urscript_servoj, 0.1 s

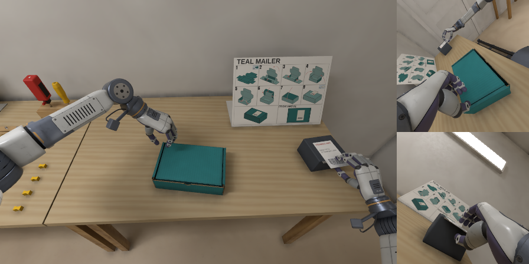R joints -10 23 31 77 -43 47 68, 504 -497 76, 87 15 -47, 47 9 88, 28, tips 15 25 124, 21 68 125, 4 69 125, -12 69 122, -28 71 109. L joints 63 38 -68 83 100 -71 -61, 552 126 134, 1 0 -100, 11 99 0, 23, tips 15 -28 124, 21 -66 126, 4 -66 125, -12 -67 121, -28 -69 109. Torso joints 701. Base. Head 0 48. Camera 129 0 660, 67 0 -74, 0 -100 0
servoj([-0.1780, 0.4094, 0.5351, 1.3427, -0.7527, 0.8169, 1.1921]) # right
rq_move(180) # right
set_thumb([0.015, 0.025, 0.124]) # right
set_index([0.021, 0.068, 0.125]) # right
set_middle([0.004, 0.069, 0.125]) # right
set_ring([-0.012, 0.069, 0.122]) # right
set_little([-0.028, 0.071, 0.109]) # right
servoj([1.0973, 0.6706, -1.1952, 1.4479, 1.7507, -1.2368, -1.0649]) # left
rq_move(193) # left
set_thumb([0.015, -0.028, 0.124]) # left
set_index([0.021, -0.066, 0.126]) # left
set_middle([0.004, -0.066, 0.125]) # left
set_ring([-0.012, -0.067, 0.121]) # left
set_little([-0.028, -0.069, 0.109]) # left
set_torso([0.701])
set_base([0.000, 0.000, 0.0000])
set_head([0.0025, 0.8384])

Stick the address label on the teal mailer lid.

servoj([-0.1796, 0.4088, 0.5354, 1.3437, -0.7527, 0.8163, 1.1926]) # right
rq_move(183) # right
set_thumb([0.015, 0.027, 0.124]) # right
set_middle([0.004, 0.068, 0.125]) # right
set_ring([-0.012, 0.067, 0.122]) # right
set_little([-0.028, 0.070, 0.109]) # right
